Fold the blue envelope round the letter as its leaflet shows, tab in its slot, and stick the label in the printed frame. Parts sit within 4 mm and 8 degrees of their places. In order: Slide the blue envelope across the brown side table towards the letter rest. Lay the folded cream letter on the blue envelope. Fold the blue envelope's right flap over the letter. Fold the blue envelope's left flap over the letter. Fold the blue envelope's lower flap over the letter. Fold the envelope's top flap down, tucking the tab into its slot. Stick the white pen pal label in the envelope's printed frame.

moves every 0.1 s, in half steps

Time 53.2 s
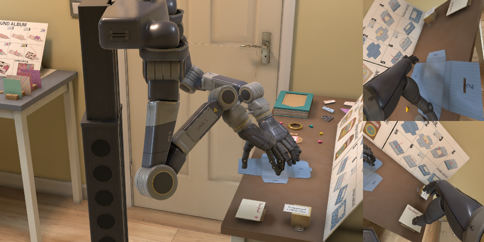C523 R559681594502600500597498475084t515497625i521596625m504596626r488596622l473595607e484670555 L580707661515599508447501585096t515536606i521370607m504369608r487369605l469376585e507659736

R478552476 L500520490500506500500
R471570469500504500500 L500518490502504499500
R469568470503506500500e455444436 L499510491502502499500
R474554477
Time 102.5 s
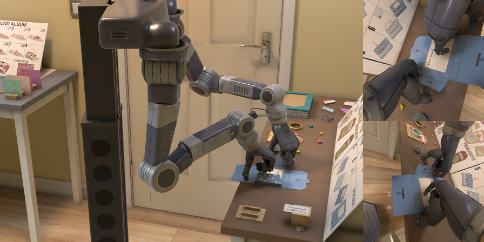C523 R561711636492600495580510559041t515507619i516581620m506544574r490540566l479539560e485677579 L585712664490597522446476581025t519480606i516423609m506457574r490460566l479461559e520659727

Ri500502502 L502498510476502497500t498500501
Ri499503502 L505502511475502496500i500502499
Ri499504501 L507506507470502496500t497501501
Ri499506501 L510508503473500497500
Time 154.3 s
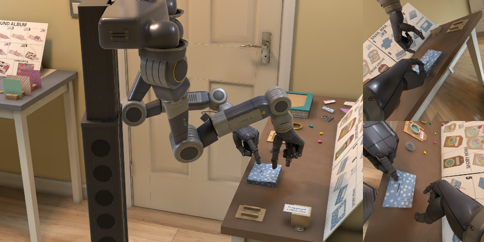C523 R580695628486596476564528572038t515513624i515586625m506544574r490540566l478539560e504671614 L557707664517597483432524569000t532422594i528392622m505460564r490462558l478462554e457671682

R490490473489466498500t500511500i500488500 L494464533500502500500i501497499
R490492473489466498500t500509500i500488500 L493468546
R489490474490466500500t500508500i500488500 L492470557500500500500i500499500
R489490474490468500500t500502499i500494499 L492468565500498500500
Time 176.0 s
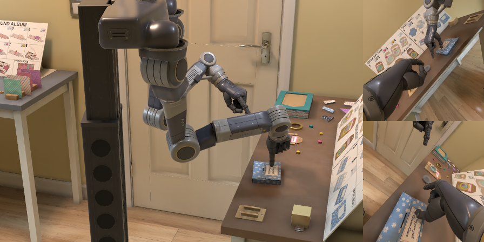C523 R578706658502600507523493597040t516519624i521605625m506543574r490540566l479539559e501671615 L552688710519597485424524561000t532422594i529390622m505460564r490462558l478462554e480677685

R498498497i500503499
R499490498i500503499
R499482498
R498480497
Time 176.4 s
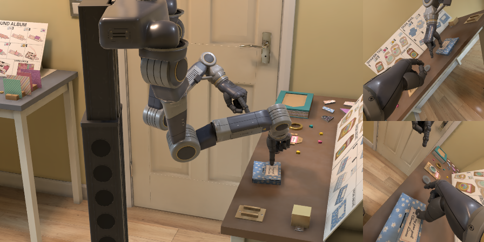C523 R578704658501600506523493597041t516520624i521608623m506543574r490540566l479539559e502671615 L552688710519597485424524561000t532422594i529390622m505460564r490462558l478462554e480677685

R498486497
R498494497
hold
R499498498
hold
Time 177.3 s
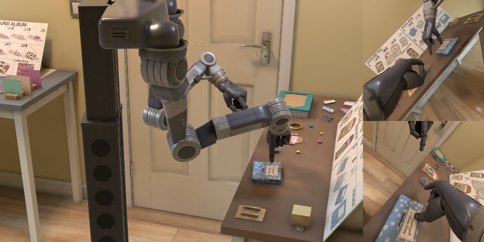C523 R577699657502600506524493597056t515503626i517604625m506543574r490540566l478539559e502671615 L552688710519597485424524561000t532422594i529390622m505460564r490462558l478462554e480677685

R481458462498512501500t500477497
R472456446497518502500t500491498i499503499l501500500e480510485
R467460435497522502500e473512480
R466462431497524502500
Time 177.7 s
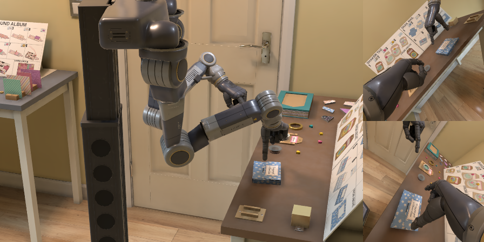C523 R572691646502600505536495593071t515488623i515604624m506543575r490540566l479539559e497673611 L552688710519597484424524561000t532422594i529390622m505460564r490462558l478462554e480677685

R468462430495524503500
R467464433495522503500
R468466437497522502500
R475474451497516502500
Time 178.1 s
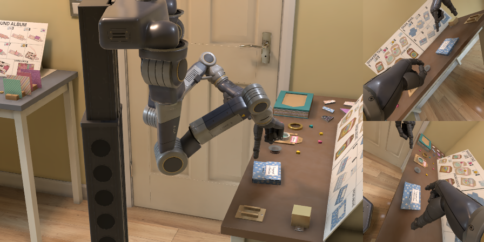C523 R565682630501600501553499585072t515488623i515606624m506543575r490540566l479539559e492676603 L552688710519597485424524561000t532422594i529390622m505460564r490462558l478462554e480677685

R485484469498510501500
R491492484
R497496495498502501500
R499498498
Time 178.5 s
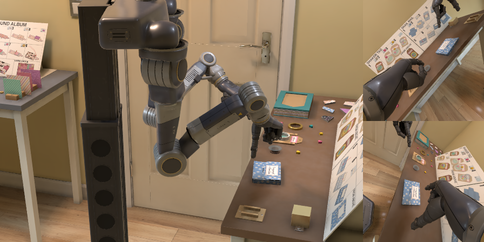C523 R564681627500600500556500583072t515488623i515606624m506543575r490540566l479539559e492676602 L552688710519597485424524561000t532422594i529390622m505460564r490462558l478462554e480677686

hold
hold
hold
hold
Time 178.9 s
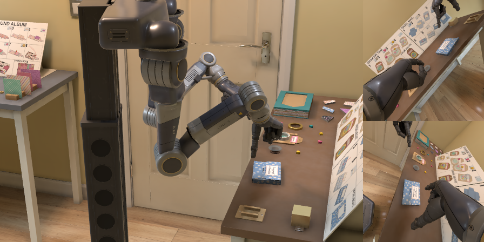C523 R564681627500600500556500583072t515488623i515606624m506543575r490540566l479539559e492676602 L552688710519597485424524561000t532422594i529390622m505460564r490462558l478462554e480677686

hold
hold
hold
hold
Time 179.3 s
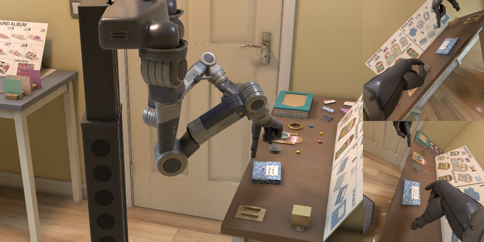C523 R564681627500600500556500583072t515488623i515606624m506543575r490540566l479539559e492676602 L552688710519597485424524561000t532422594i529390622m505460564r490462558l478462554e480677685

done
